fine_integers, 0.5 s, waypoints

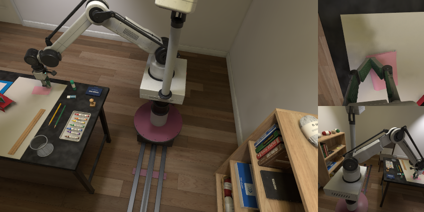R 778 221 20, 0 0 -100, -12 99 0, 0. Base. Camera -8 1027 1020, 1 -62 -79, -99 -13 9
77817,22092,1994,1833,-31354,-35,0,0,0,0

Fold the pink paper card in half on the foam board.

78890,23778,4636,1832,-31353,-34,3300,-1,-1,0
